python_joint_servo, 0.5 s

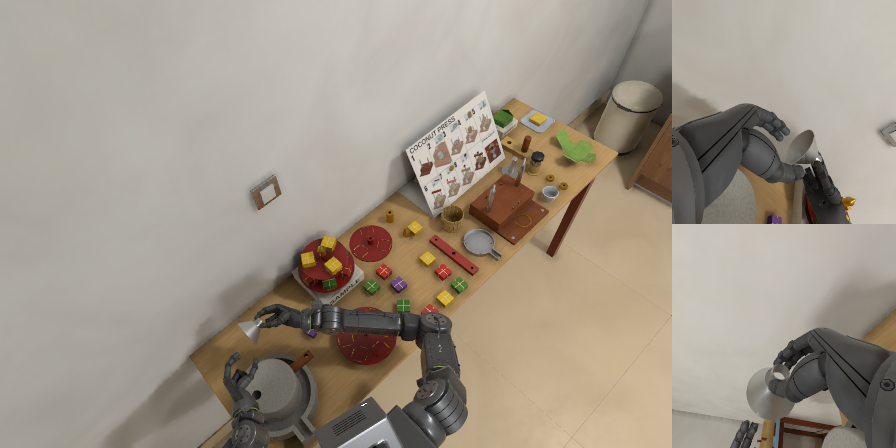R joints 39 40 -47 107 51 -6 118, 572 -40 1052, 12 93 34, 97 -3 -26, 18, tips 13 23 104, 21 52 106, 5 54 105, -8 35 47, -18 35 43. L joints 65 52 -74 139 3 -64 169, 502 53 1072, 51 -85 -10, -84 -52 16, 44, tips 13 -11 105, 20 -68 106, 6 -67 105, -8 -34 55, -18 -32 50. Torso joints 680. Base. Camera -59 49 2257, 49 -31 -81, -65 -75 -11
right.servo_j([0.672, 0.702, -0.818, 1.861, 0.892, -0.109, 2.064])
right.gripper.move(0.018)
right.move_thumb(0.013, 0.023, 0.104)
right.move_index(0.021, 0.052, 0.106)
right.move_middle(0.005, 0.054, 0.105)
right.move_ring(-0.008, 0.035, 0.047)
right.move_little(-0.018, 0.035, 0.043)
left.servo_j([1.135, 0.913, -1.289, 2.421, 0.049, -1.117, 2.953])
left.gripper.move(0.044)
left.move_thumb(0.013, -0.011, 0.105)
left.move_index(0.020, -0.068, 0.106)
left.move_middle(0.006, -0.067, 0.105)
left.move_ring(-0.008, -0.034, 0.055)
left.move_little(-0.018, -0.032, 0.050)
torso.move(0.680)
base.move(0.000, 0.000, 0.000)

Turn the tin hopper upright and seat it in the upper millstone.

right.servo_j([0.557, 0.619, -0.717, 1.879, 0.859, -0.078, 2.067])
right.gripper.move(0.003)
right.move_thumb(0.015, 0.038, 0.099)
right.move_index(0.019, 0.043, 0.103)
right.move_middle(0.005, 0.048, 0.103)
right.move_little(-0.018, 0.034, 0.043)
left.servo_j([1.134, 0.912, -1.289, 2.420, 0.048, -1.118, 2.954])
left.move_ring(-0.009, -0.034, 0.056)
left.move_little(-0.018, -0.033, 0.050)
